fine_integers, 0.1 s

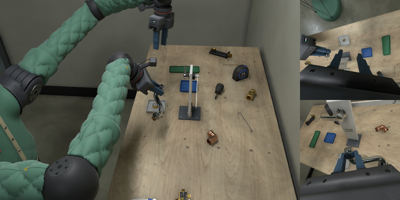R 590 405 156, 48 47 -74, 61 -79 -11, 26. L 548 552 267, -7 -13 -99, 26 96 -14, 45. Base. Camera 919 -500 874, -29 72 -62, 94 34 -5
58990,40481,15580,-25344,-8101,-9190,2607,54844,55231,26687,-4042,-30596,2062,4457,0,0,0

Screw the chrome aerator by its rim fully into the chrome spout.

60501,38550,14472,-26885,-7682,-7553,140,54836,55220,26695,-4045,-30597,2062,4457,-4,-9,-4
